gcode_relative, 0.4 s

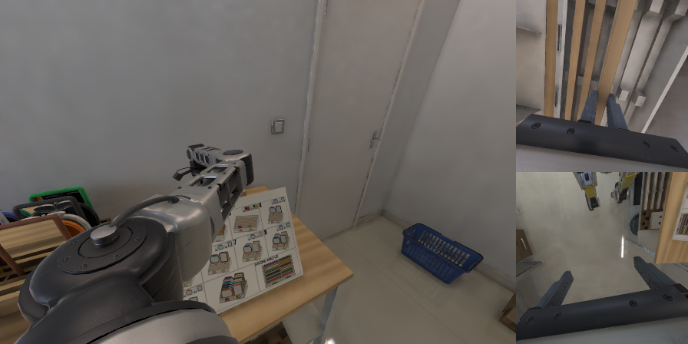R 324 -109 404, 0 0 -100, 0 100 0, 110. L 255 712 147, -2 1 -100, 18 98 0, 18. Base. Head 55 25. Camera 93 76 563, 52 74 -42, 82 -57 0

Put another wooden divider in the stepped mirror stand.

T2 G91 G1 X5.8 Y1.4 Z-1.8 A0.0 B0.0 C0.0 S0.0
